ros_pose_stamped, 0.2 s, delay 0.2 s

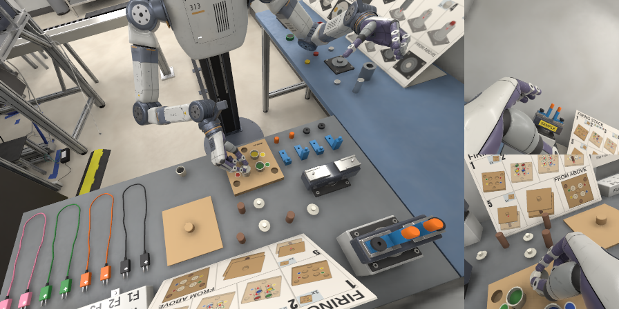R 609 -55 70, 44 62 -64, 82 -57 0, 1, tips 15 35 125, 16 59 126, 7 44 69, -10 41 61, -21 40 55. L 523 342 303, 61 -77 -19, -75 -49 -44, 96, tips 15 12 123, 21 -106 124, 4 -106 125, -13 -107 122, -28 -104 102. Base. Camera 939 -105 665, -54 4 -84, 27 95 -13
right_pose: {position: {x: 0.6086, y: -0.0547, z: 0.0705}, orientation: {x: -0.804, y: -0.419, z: -0.375, w: 0.193}}
right_gripper: {position: 0.0014}
right_thumb: {thumb_x: 0.0150, thumb_y: 0.0349, thumb_z: 0.1247}
right_index: {index_x: 0.0162, index_y: 0.0590, index_z: 0.1257}
right_middle: {middle_x: 0.0066, middle_y: 0.0435, middle_z: 0.0686}
right_ring: {ring_x: -0.0097, ring_y: 0.0408, ring_z: 0.0613}
right_little: {little_x: -0.0213, little_y: 0.0402, little_z: 0.0552}
left_pose: {position: {x: 0.5234, y: 0.3421, z: 0.3029}, orientation: {x: 0.600, y: -0.483, z: 0.622, w: 0.138}}
left_gripper: {position: 0.0960}
left_thumb: {thumb_x: 0.0150, thumb_y: 0.0120, thumb_z: 0.1231}
left_index: {index_x: 0.0211, index_y: -0.1056, index_z: 0.1242}
left_middle: {middle_x: 0.0040, middle_y: -0.1062, middle_z: 0.1253}
left_ring: {ring_x: -0.0126, ring_y: -0.1069, ring_z: 0.1215}
left_little: {little_x: -0.0281, little_y: -0.1044, little_z: 0.1022}
base: {forward: 0.0000, left: 0.0000, turn_left: 0.000}

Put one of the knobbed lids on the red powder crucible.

right_pose: {position: {x: 0.6056, y: -0.0548, z: 0.0637}, orientation: {x: -0.804, y: -0.419, z: -0.375, w: 0.193}}
right_gripper: {position: 0.0000}
right_thumb: {thumb_x: 0.0158, thumb_y: 0.0391, thumb_z: 0.1236}
right_index: {index_x: 0.0168, index_y: 0.0544, index_z: 0.1245}
right_middle: {middle_x: 0.0065, middle_y: 0.0434, middle_z: 0.0687}
right_ring: {ring_x: -0.0098, ring_y: 0.0410, ring_z: 0.0612}
right_little: {little_x: -0.0209, little_y: 0.0402, little_z: 0.0551}
left_pose: {position: {x: 0.5232, y: 0.3420, z: 0.3031}, orientation: {x: 0.600, y: -0.483, z: 0.622, w: 0.138}}
base: {forward: -0.0002, left: 0.0000, turn_left: 0.000}
